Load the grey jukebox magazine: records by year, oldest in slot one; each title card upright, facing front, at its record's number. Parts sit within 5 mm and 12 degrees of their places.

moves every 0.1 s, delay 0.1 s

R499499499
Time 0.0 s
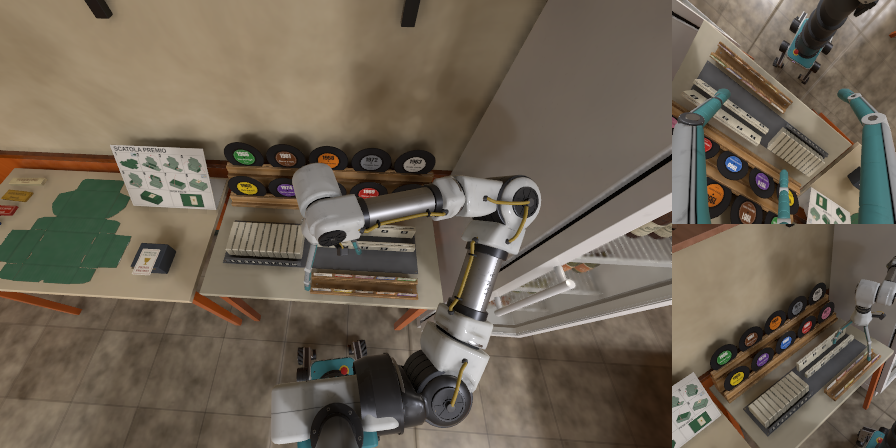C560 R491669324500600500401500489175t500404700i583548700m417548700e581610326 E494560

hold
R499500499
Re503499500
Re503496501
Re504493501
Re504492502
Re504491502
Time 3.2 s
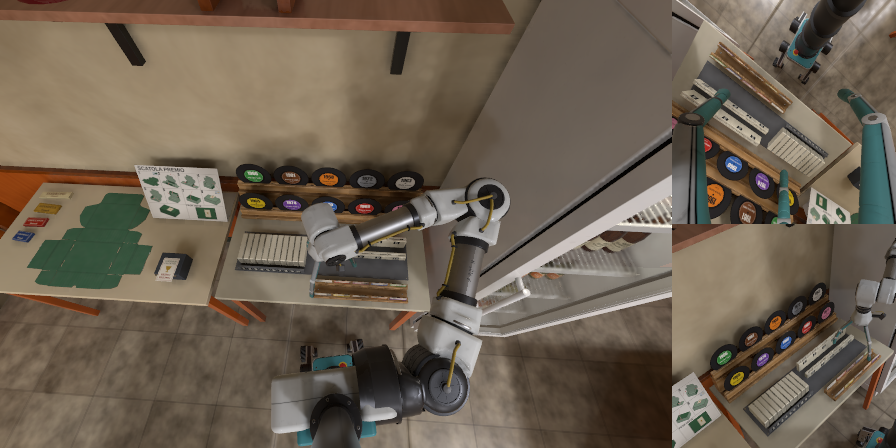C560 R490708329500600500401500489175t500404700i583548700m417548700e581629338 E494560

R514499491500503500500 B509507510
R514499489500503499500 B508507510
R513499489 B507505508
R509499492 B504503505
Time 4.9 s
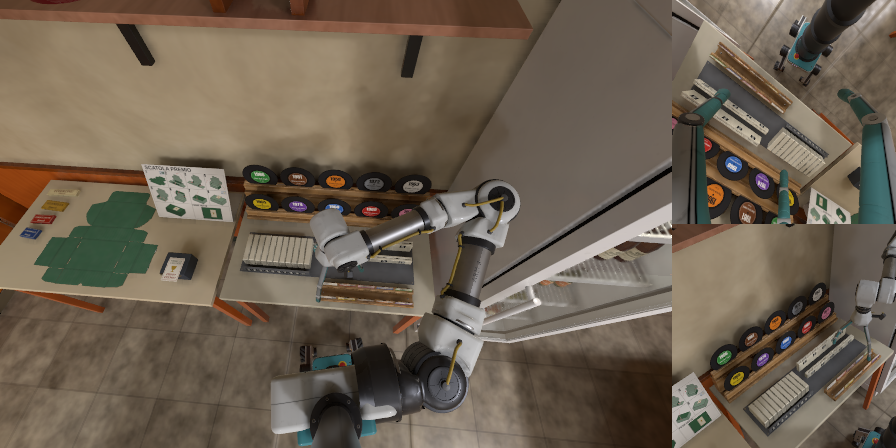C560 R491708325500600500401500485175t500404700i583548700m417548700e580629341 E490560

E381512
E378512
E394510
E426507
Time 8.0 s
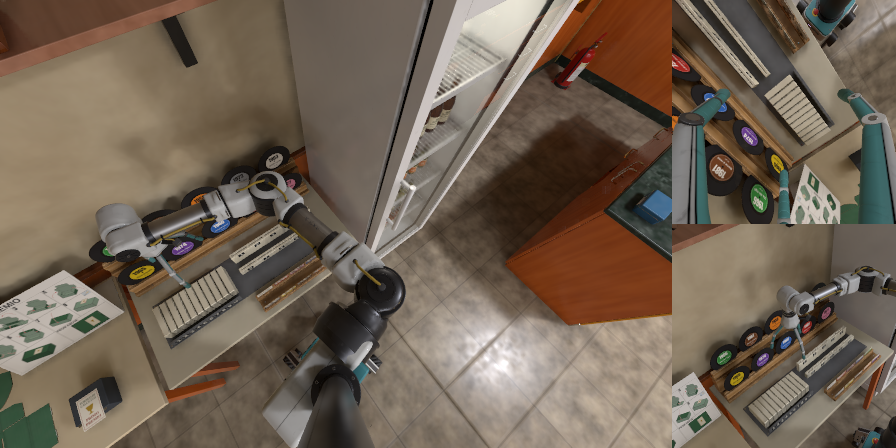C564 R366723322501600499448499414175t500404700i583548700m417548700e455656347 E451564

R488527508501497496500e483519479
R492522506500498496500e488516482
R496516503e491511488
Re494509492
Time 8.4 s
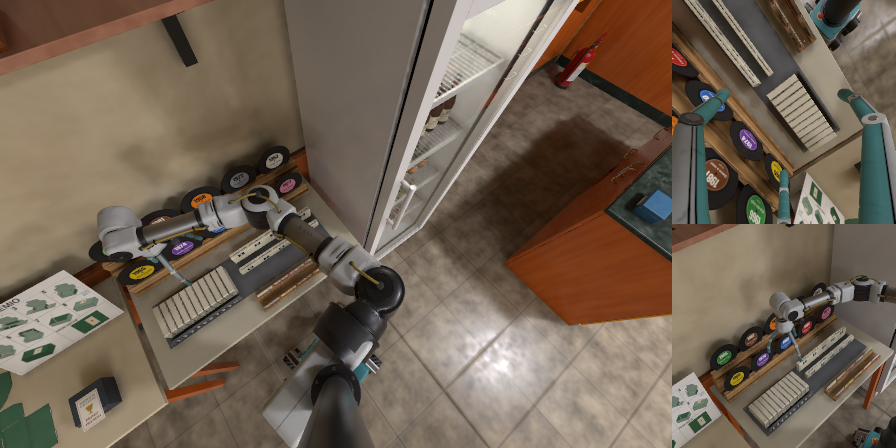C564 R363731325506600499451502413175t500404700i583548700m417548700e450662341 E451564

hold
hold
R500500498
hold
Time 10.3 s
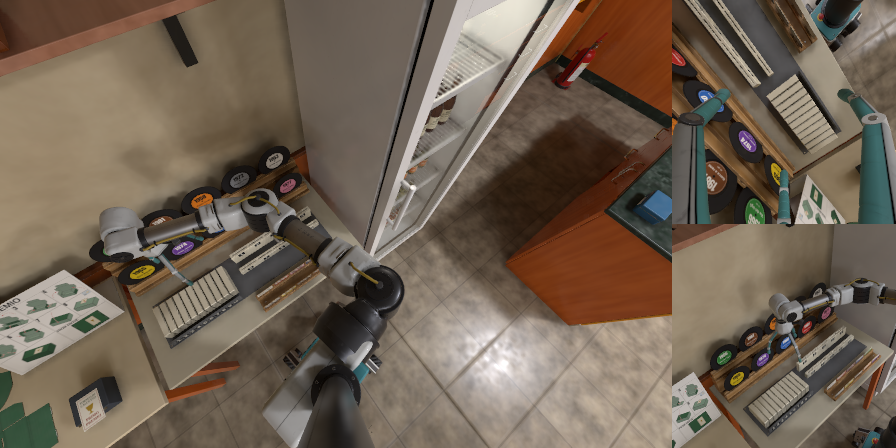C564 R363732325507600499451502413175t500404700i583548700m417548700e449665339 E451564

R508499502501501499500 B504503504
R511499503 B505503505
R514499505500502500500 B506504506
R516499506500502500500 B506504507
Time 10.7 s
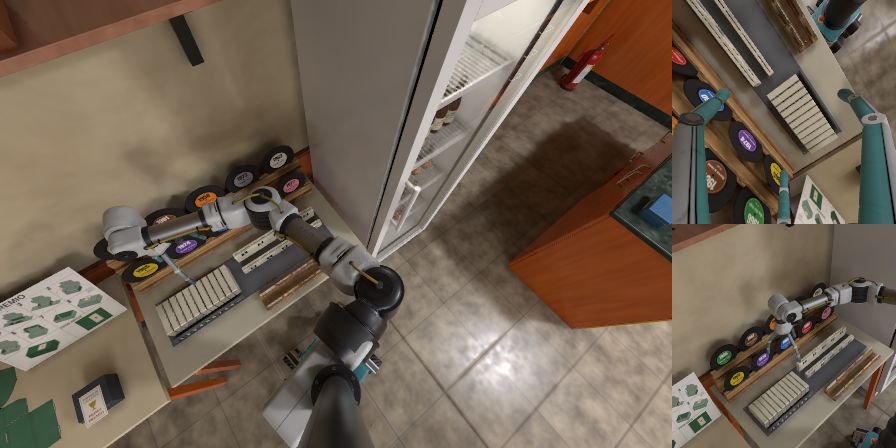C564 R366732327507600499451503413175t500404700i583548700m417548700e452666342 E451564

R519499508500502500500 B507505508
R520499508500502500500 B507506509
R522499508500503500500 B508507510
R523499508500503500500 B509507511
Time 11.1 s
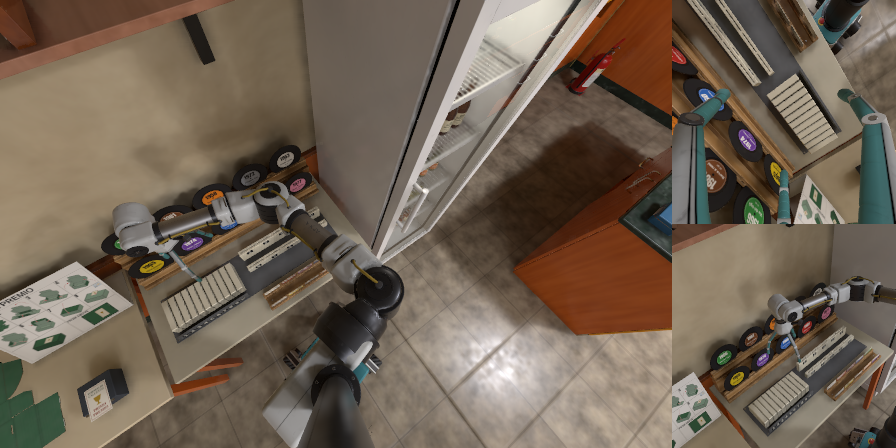C564 R371732329507600499449503414175t500404700i583548700m417548700e456666346 E451564

R525499509500503500500e523501521 B510507512
R528499510500503500500 B511508512
R530499511500504499500 B511508512
R532499511500504499500 B511509513
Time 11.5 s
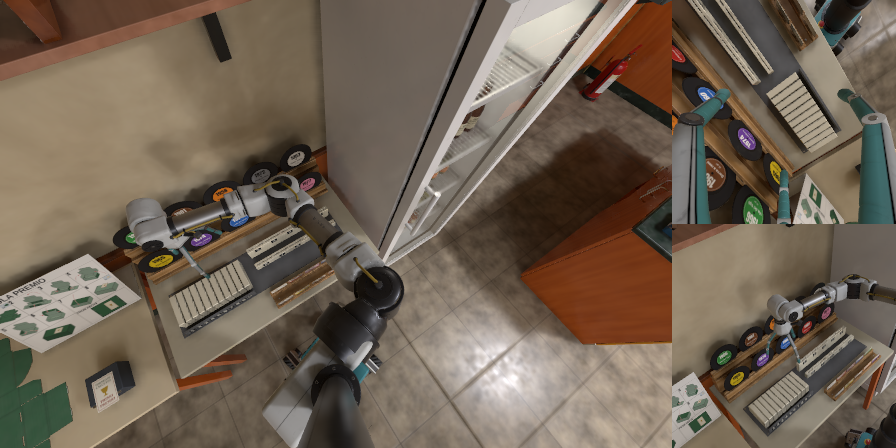C564 R378732333506600499446502416175t500404700i583548700m417548700e463667353 E451564

R533499511500504499500 B512509514
R534499511500504500500 B513510515
R535499511500504500500 B513510515
R536499512500504500500 B513510515
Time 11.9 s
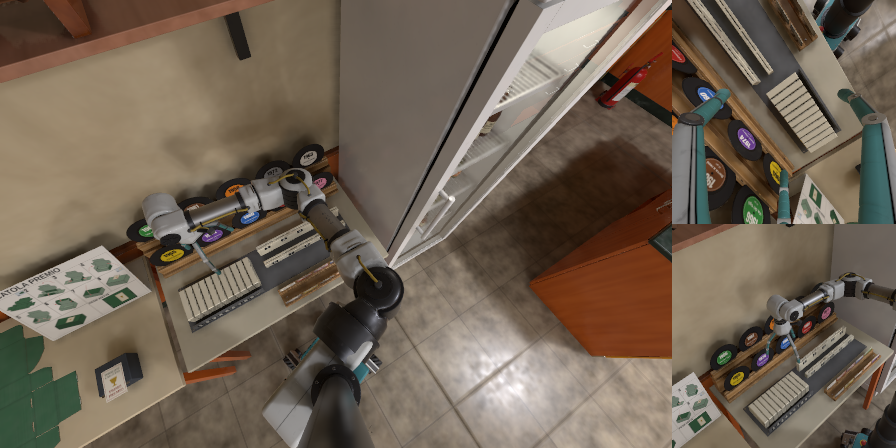C564 R388732336507600499442503418175t500404700i583548700m417548700e472668359 E451564

R538498511500504499500 B513510516
R539499512500504499500 B513510516
R540499512500504499500 B514510516
R541499511500505500500 B514510516
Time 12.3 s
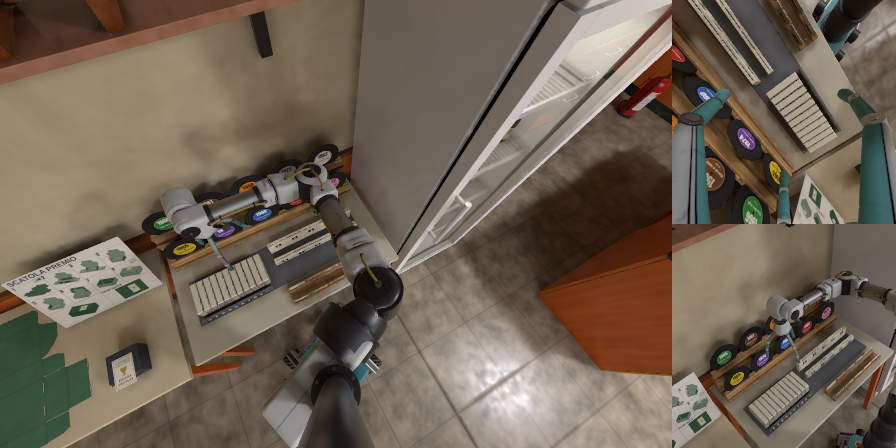C564 R400732341507600498439503421175t500404700i583548700m417548700e483669365 E451564

R541499510500505500500e542499516 B514511517
R541499509500505500500 B514511517
R541499508500504499500 B515511517
R541499508500504499500 B515511516
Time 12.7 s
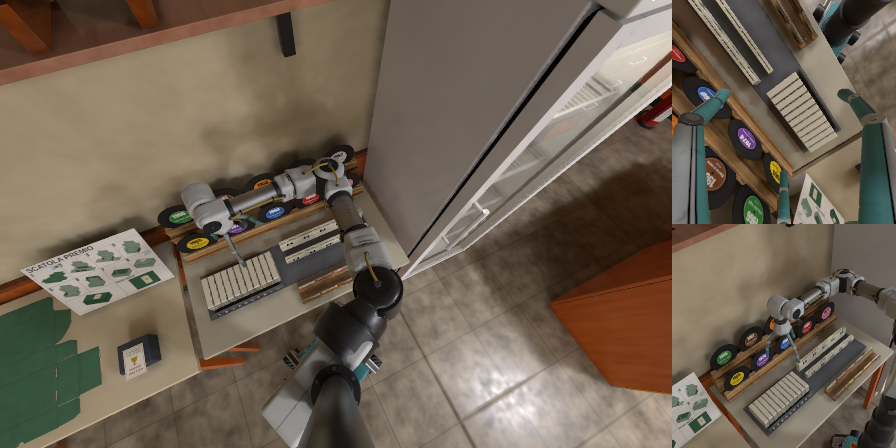C564 R412732344506600498435503424175t500404700i583548700m417548700e495670370 E451564

R541499509499504499500 B514511516
R541499508500505500500 B514511516
R541498507500505500500 B513510517
R541498507500505500500 B513510516
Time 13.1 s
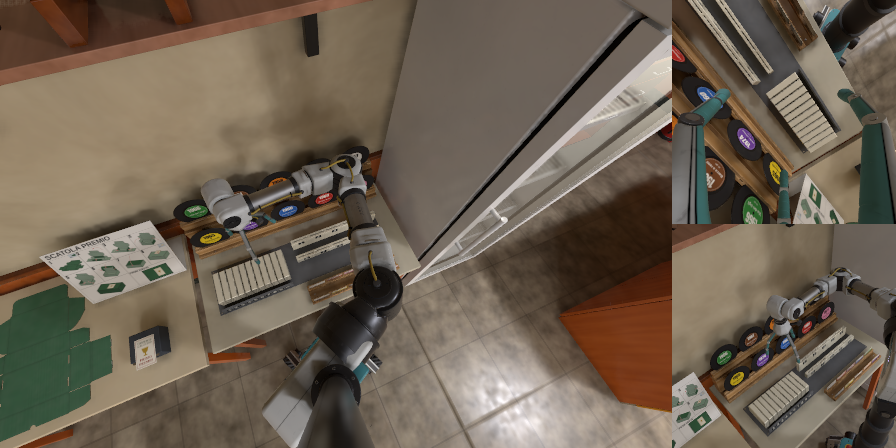C564 R425732347506600498431502427175t500404700i583548700m417548700e508669373 E451564

R540499506500504499500 B513510516
R539499505500504499500 B513510515
R537499504500504499500 B513509514
R536499504500504500500 B512509514
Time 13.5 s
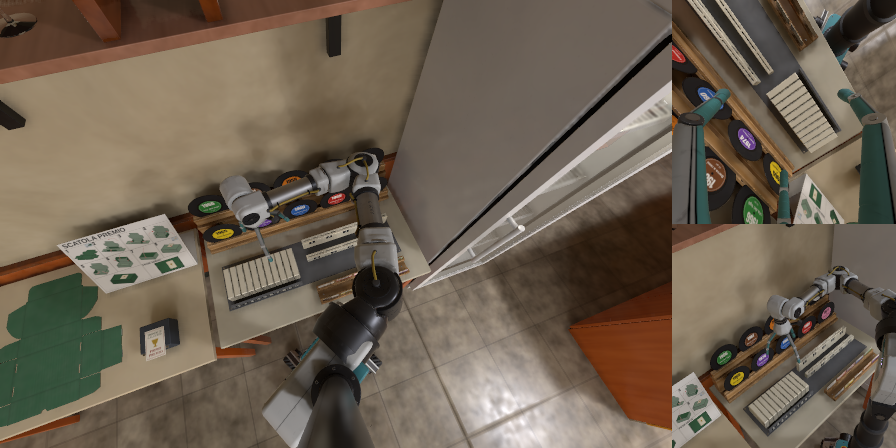C564 R438732350506600497428503431175t500404700i583548700m417548700e522669375 E451564

R535499504500504500500 B512509514
R534499503500504500500 B511509513
R532498502 B511508512
R530499502500503500500 B510507511
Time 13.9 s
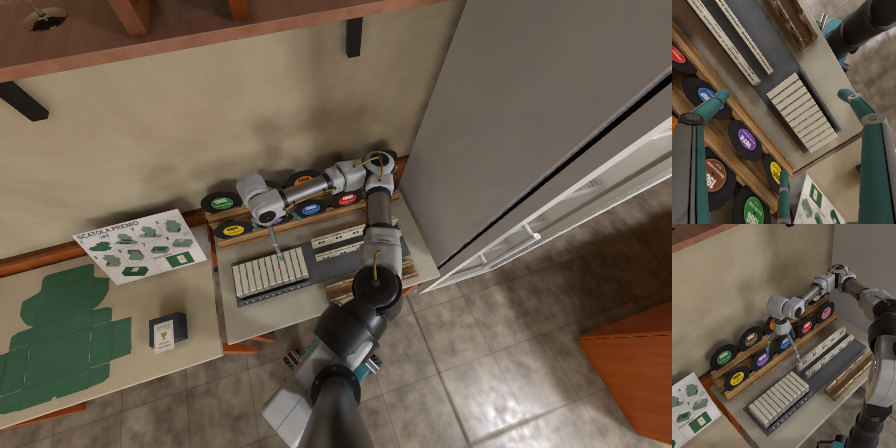C564 R447733351506600497425502434175t500404700i583548700m417548700e531668374 E451564

R528498501500503500500 B509507511
R527499501500503500500 B508506510
R524499500500503499500 B508506509
R522499500 B507505508
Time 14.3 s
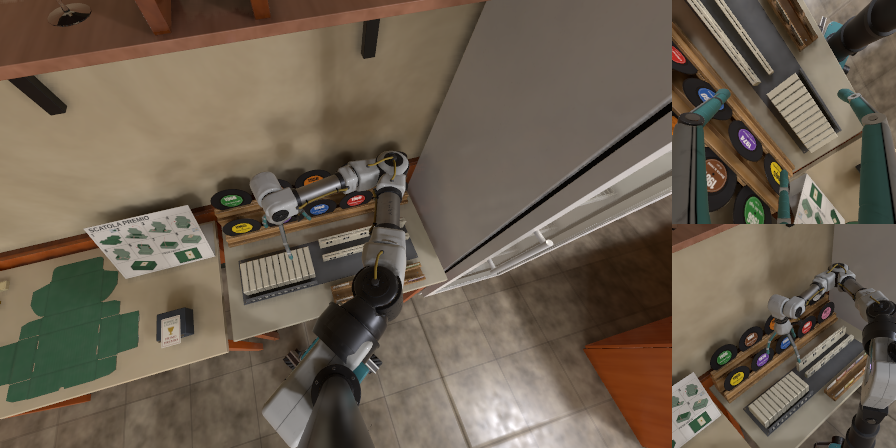C564 R456732352506600497423502436175t500404700i583548700m417548700e541667374 E451564

R520499500500502499500 B506505508
R518499499500502500500 B505504507
R516499499500502500500 B505504505
R513499499 B504503504
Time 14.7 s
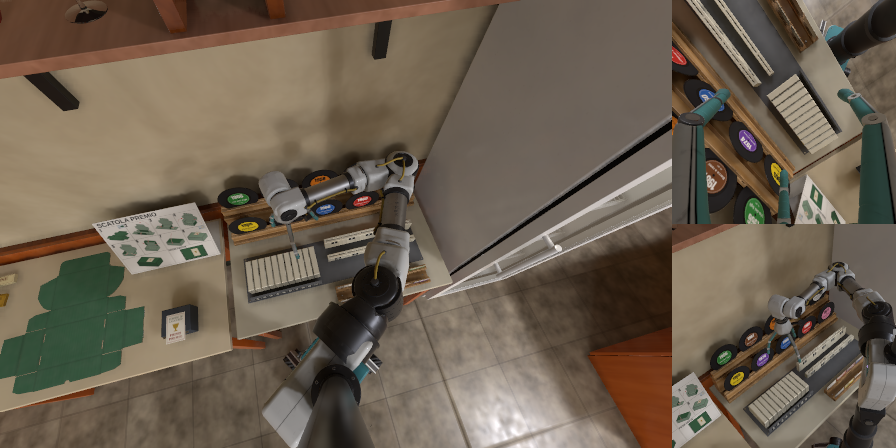C564 R462732353506600497422503438175t500404700i583548700m417548700e547665372 E451564

R510498499500501500500 B503502504
R508498499 B502502503
R506498499500501500500
B501500501
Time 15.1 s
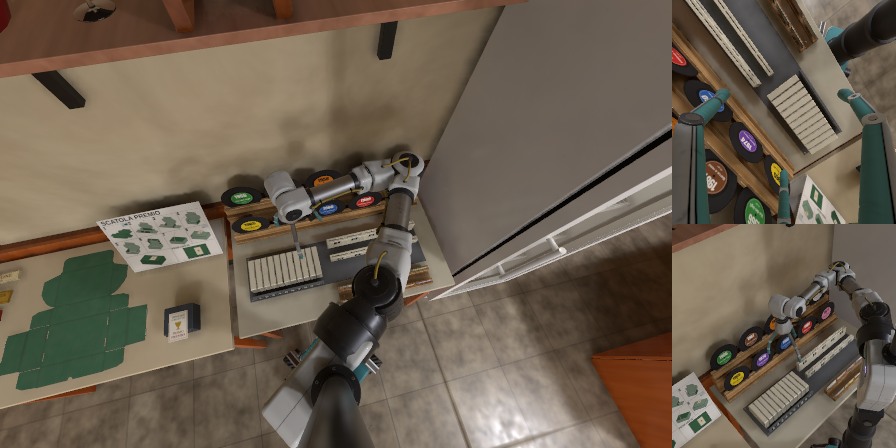C564 R465732353506600496421503439175t500404700i583548700m417548700e550664371 E451564

hold
hold
hold
R500499498
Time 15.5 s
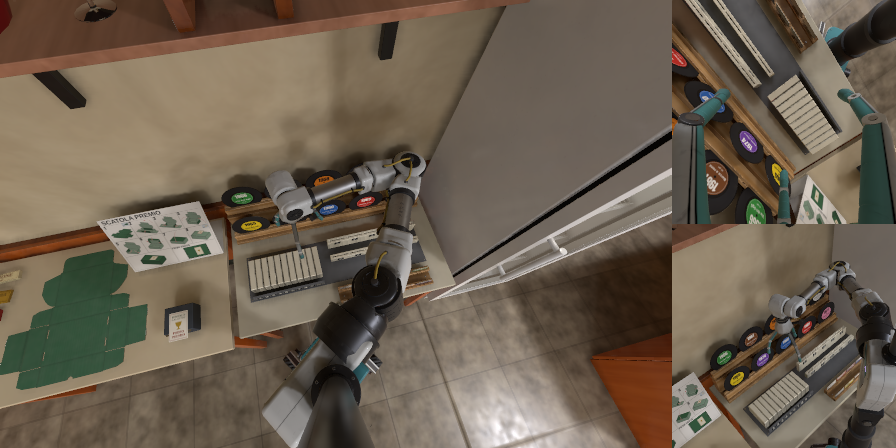C564 R466732353506600496421503439175t500404700i583548700m417548700e551664371 E451564

hold
hold
R502498506t500505500i495497500m505497500
R505497516t500511500i491495500m509495500
R509495533t500512500i490494500m510494500
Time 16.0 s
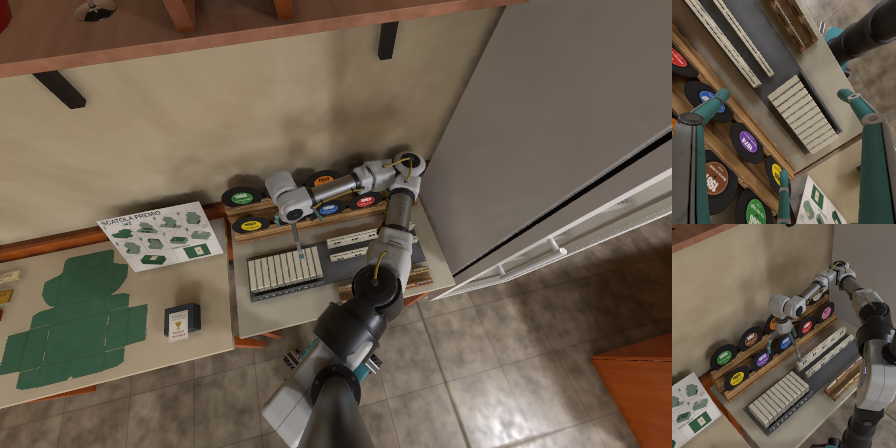C564 R466732353506600496421503439175t500406700i582547700m418547700e551664371 E451564

R513493547501499501500t500511500i490495500m509495500
R516492558501498501500t500511500i490495500m510495500
R517492564501497502500t500511500i491495500m509495500
R518492567501497502500t500511500i491494500m509494500
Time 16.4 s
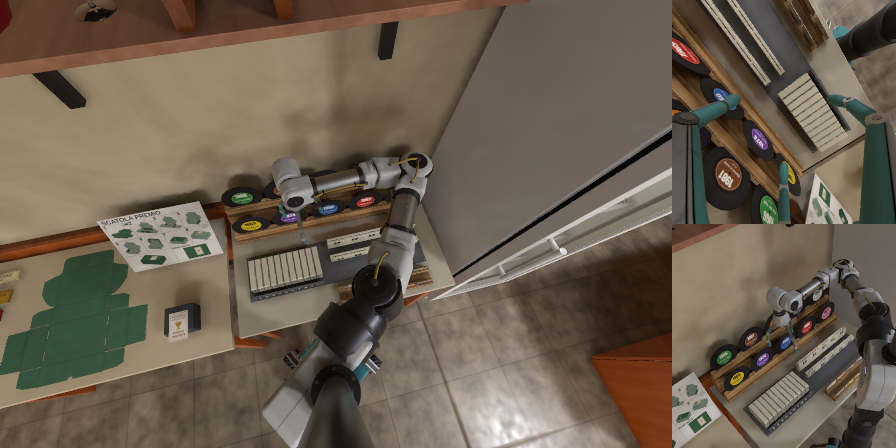C564 R469731366506600496421502439143t500422700i567539700m432539700e556662370 E451564

R518492568502496502500t500511500i491494500m509494500
R519493568502496502500t500511500i491494500m510494500
R519493568502496502500t500511500i490495500m510495500
R519494568502497502500t500511500i490495500m510495500
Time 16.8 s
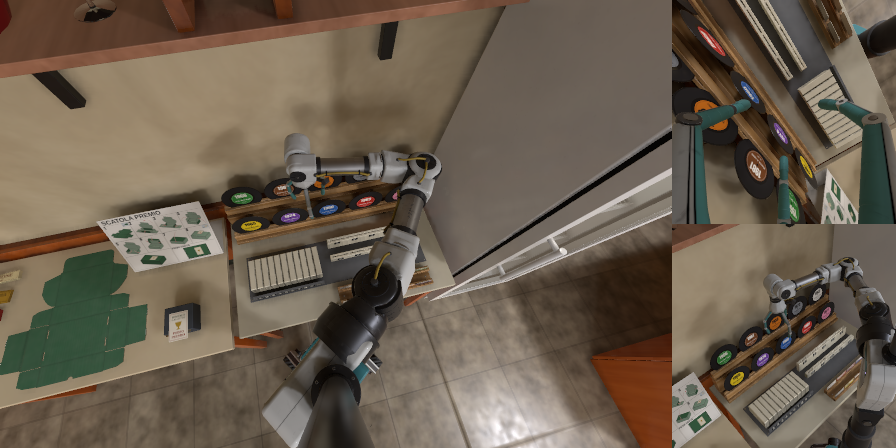C564 R474729387504600497423501436113t500438700i555532700m445532700e560661368 E451564

R519495568502497502500t500511500i490494500m510494500
R518497568502497502500t500512500i490494500m510494500e494497503
R518499567502497502500t500512500i490494500m510494500e490500504
R516504561502497501500t500512500i490494500m510494500e487501505
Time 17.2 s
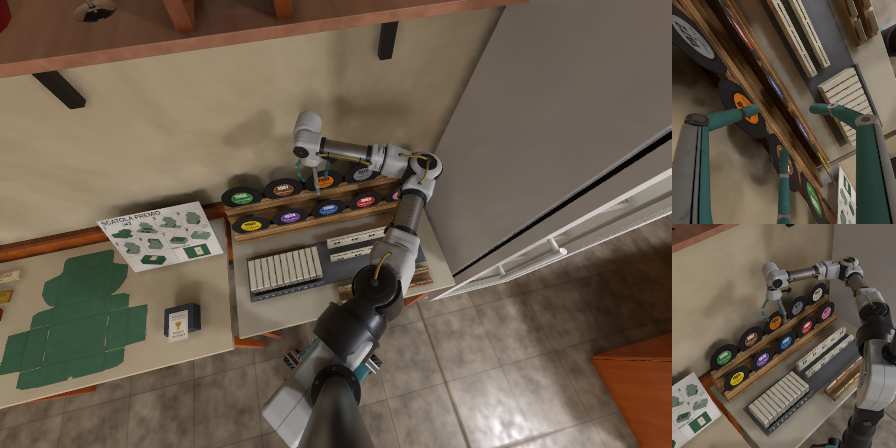C564 R479728409501600498426500433083t500453700i542524700m458524700e560660368 E451564

R515509553502498501500t500512500i489494500m511494500
R511514537t500513500i489494500m511494500
R507514523t500512500i489494500m511494500
R503511510t500506500i495497500m505497500
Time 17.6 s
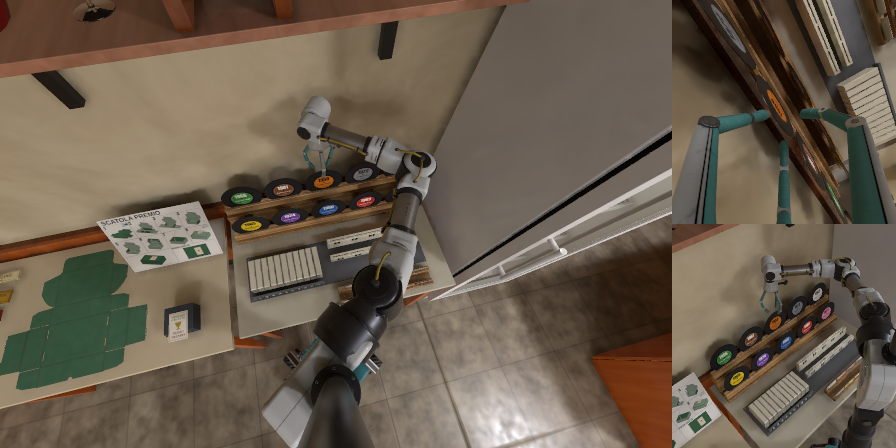C564 R484730427500600499427499431051t500470700i528517700m472516700e556661369 E451564

R502505503t500503500i495497500m505497500
Rt500505499i495497499m505497499
Rt500511497i487493496m513493496
Rt500499500i499500500m501500500
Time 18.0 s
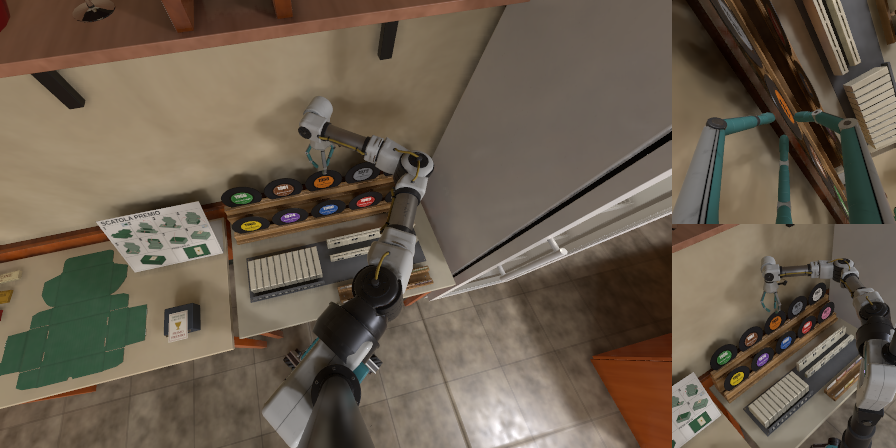C564 R484733430500600500428500431032t500478700i520512700m480512700e555662370 E451564

hold
Ri506503502
hold
Rm499500500
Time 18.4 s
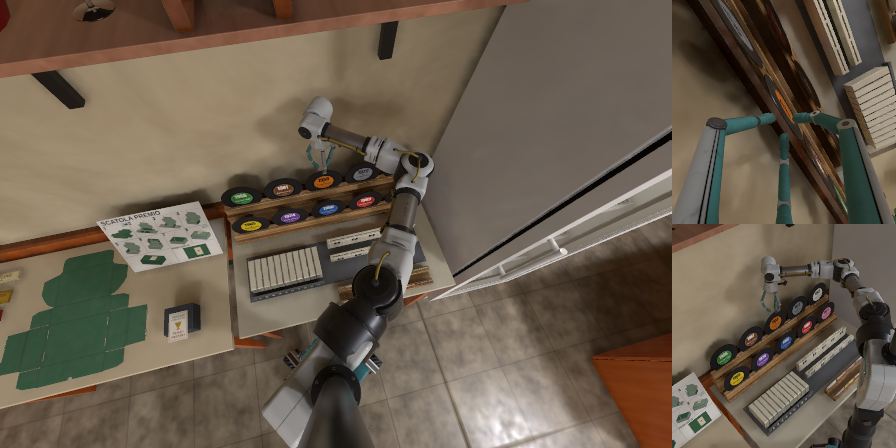C564 R484733430500600500428500431031t500478700i519511699m481511699e555662370 E451564

R499498498
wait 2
R500504498t500505500i496497500m504497500
R500510497
R500516497500499500500t500505500i495497500m504498500
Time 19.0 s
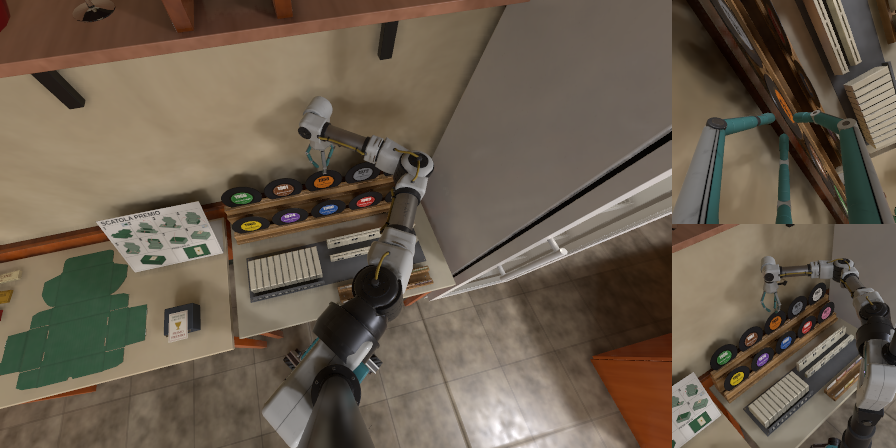C564 R484733430500600500427500431029t500479700i519511700m481511699e555662370 E451564

R500518498t500505500i495498500m504498500
R500515498t500505500i495498500m504498500
R500511498t500505500i496498500m504498500
Rt500505500i496497500m504498500
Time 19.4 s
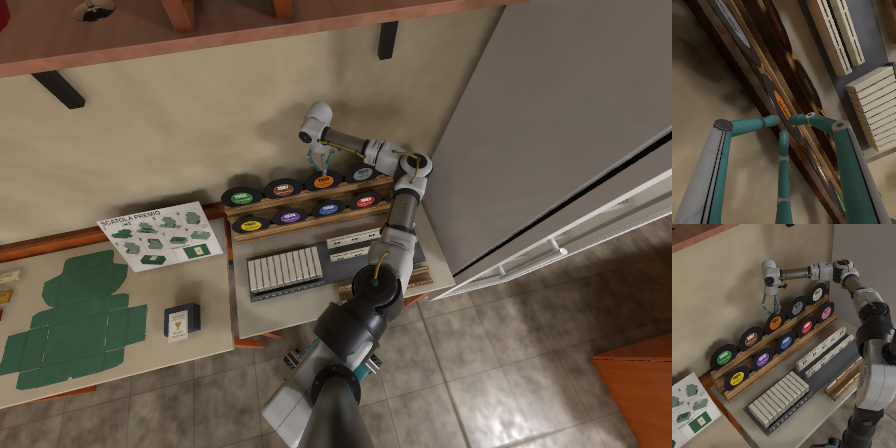C564 R484739429500600500428500431015t500486700i512507700m487507699e555663369 E451564

R500502498t500505500i496497500m504498500
Rt500505500i496497500m504497500
Rt500505500i495497500m504497500
Rt500500499i499500500m504498500
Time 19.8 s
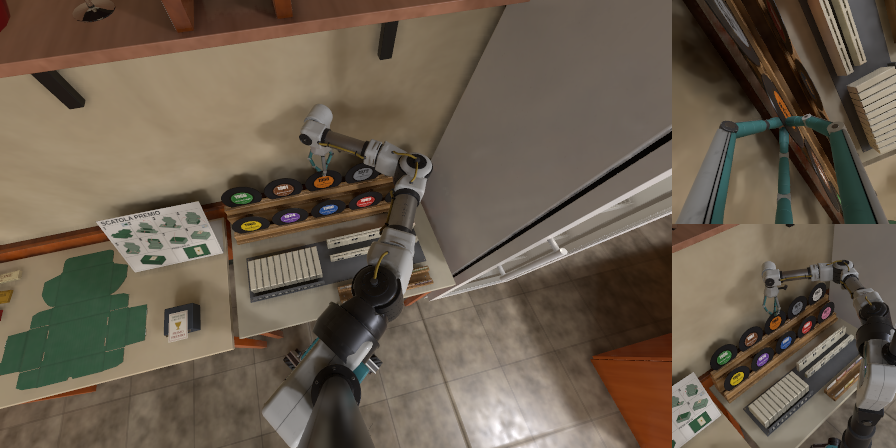C564 R484740429500600500428500431004t500492700i508504700m492505700e555664369 E451564

Rt500499499i500500499m505498500
Rt500508497i490494495m508496496
Rt500516494i480489491m516491491
Rt500521492i473485487m523487487
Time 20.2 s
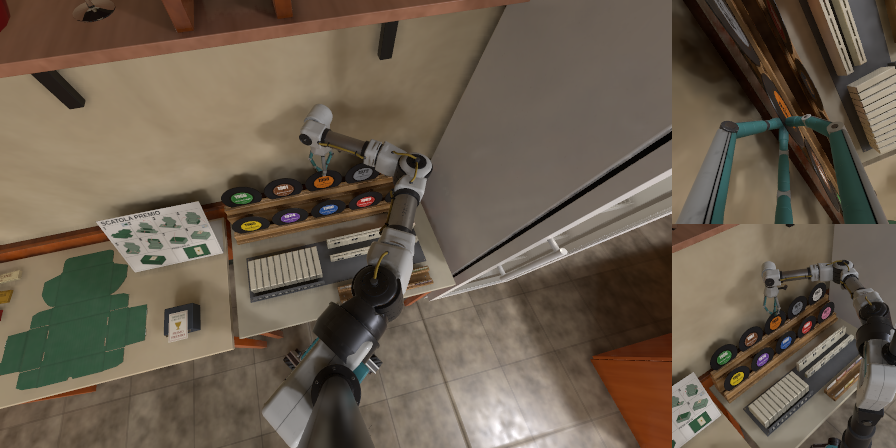C564 R484741429500600500428500431000t500494699i507504699m495502699e555664369 E451564

hold
R500497498i475485488
R500494498
R500487498
R500477498
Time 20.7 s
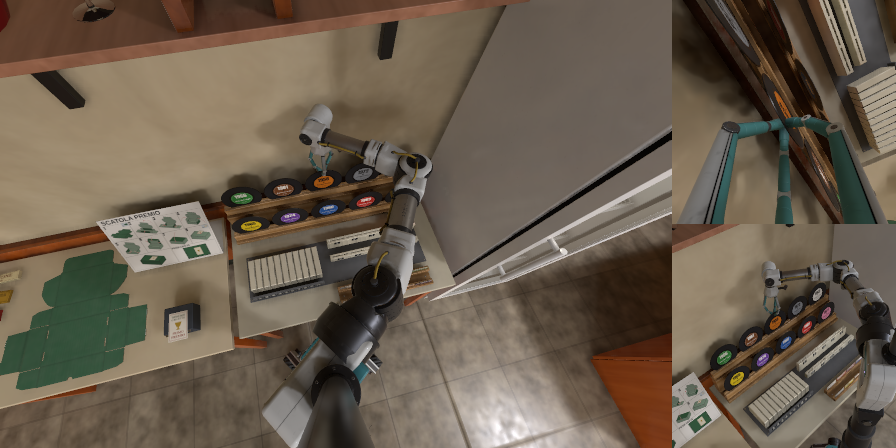C564 R484740429500600500428500430000t500496698i506504699m496503699e555663369 E451564

R500462498
R498450495
R488447484500498500500i476484488
R477452469500494499500
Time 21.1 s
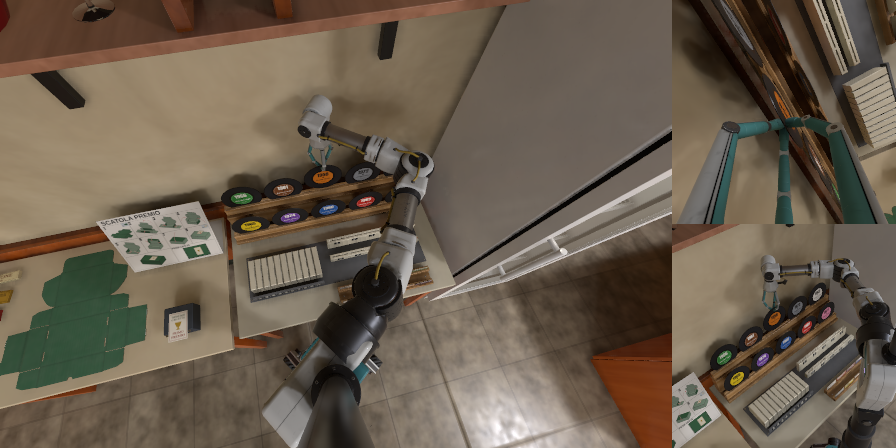C564 R484729429500600500428500430000t500496698i506504699m496503699e555661369 E451564

R466467455500489499500
R459480447500484499500e491497503
R457493444500480499500
R458500445500477500500
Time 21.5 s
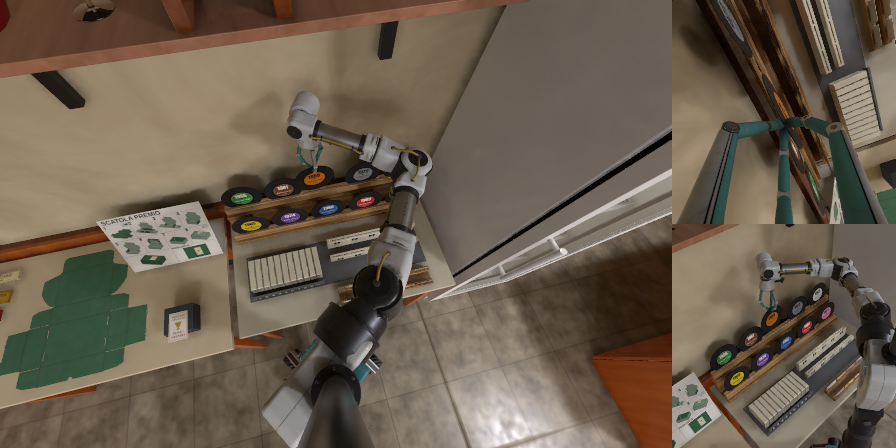C564 R474720417500600500437500423000t500496698i506504699m496503699e553660370 E451564

R459504446500475500500
R460507447500474500500
R461508448499474499500
R461509448499474499500
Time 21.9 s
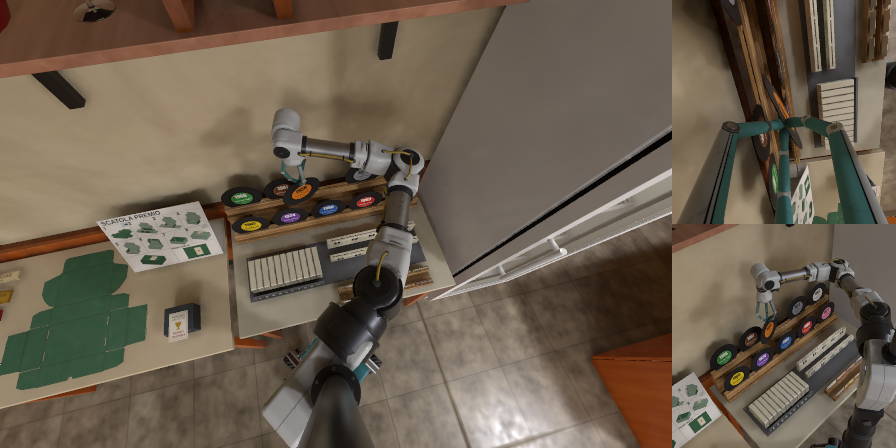C564 R461721401501600501459501409000t500496698i506504699m496503699e548661372 E451564

R461511449499474499500e475507505
R461512449499473500500
R461512449499473500500
R461512448499474500500
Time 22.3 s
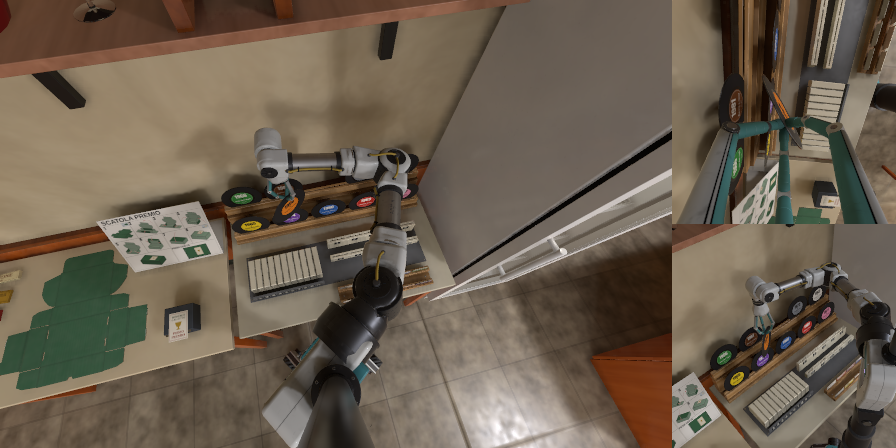C564 R450725385502600500486501401000t500496698i506504699m496503699e540663374 E451564

R461513449499474500500
R462514449500474500500
R462515449500474500500
R462515449500474500500e460509499
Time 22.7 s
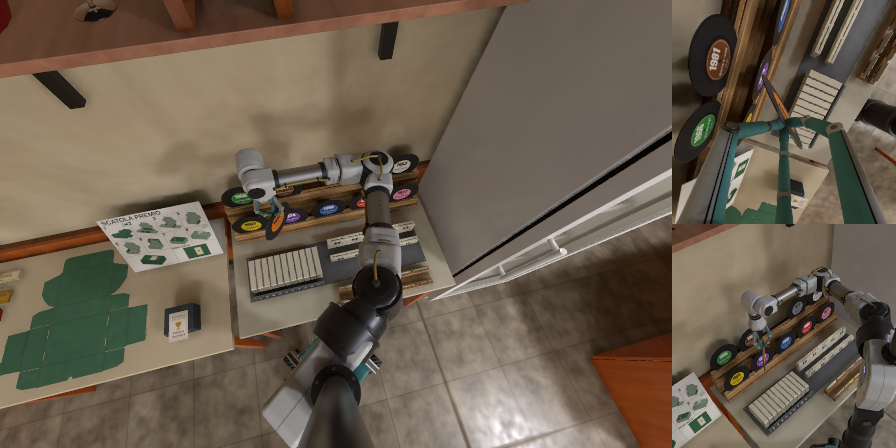C564 R438730370502600500514500401000t500496698i506504699m496503699e529667375 E451564

R462516450499474500500e458510497
R462517450499474500500
R462519450499474500500
R462521450500474500500
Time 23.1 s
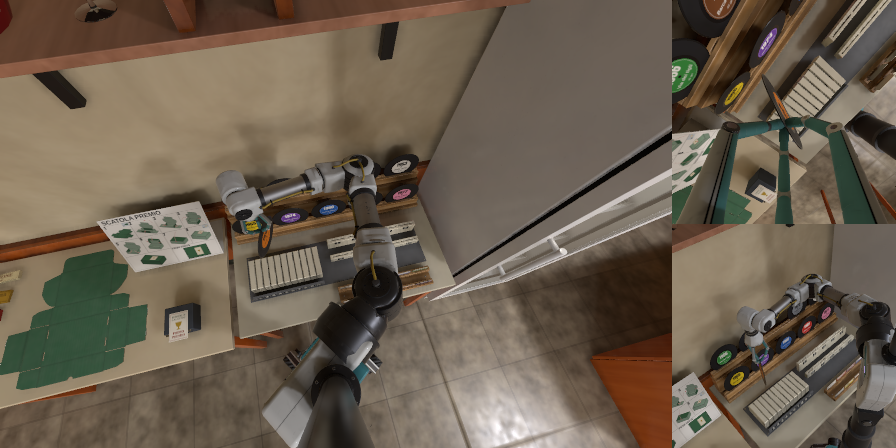C564 R426735355502600500541499409000t500496698i506504699m496503699e515670374 E451564

R461525449500476500500
R461530448500478500500
R465535453500483500500
R470537460500488500500
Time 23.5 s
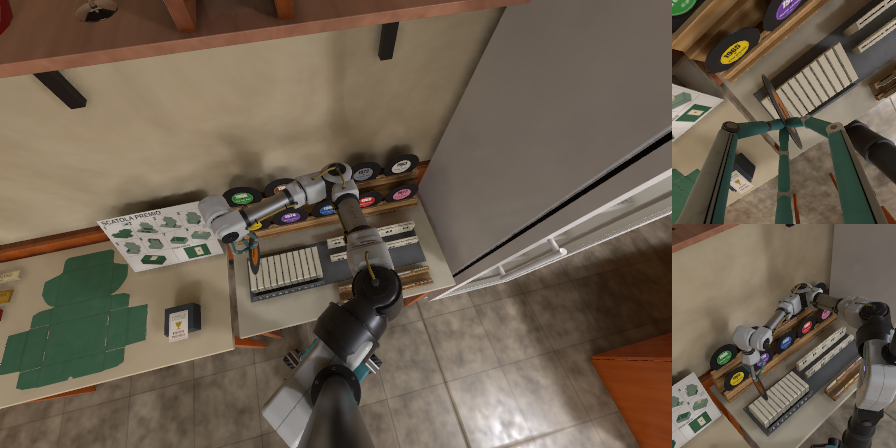C564 R415743340503600501563499422000t500496698i506504699m496503699e500676371 E451564

R480534472500493500500
R489528483500496500500
R495519492
R499513496
